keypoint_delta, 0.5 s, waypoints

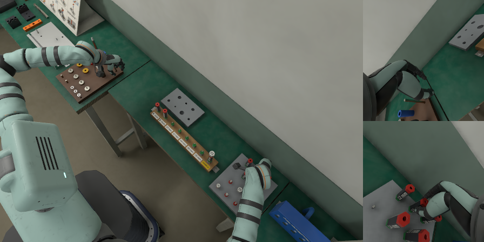R 303 973 278, 0 100 1, 73 -1 69, 5, tips 13 26 104, 13 51 105, 6 37 53. L -286 884 700, 0 100 0, -73 0 -68, 17, tips 13 -19 104, 13 -60 106, 5 -37 62. Base. Camera 1836, 0 89 45, 100 0 0

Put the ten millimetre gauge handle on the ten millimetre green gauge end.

R483436510503501503496501496t501507498i501491498m500500500 L500500500497500497504500503t500500500i500501500m500500500 B500500500
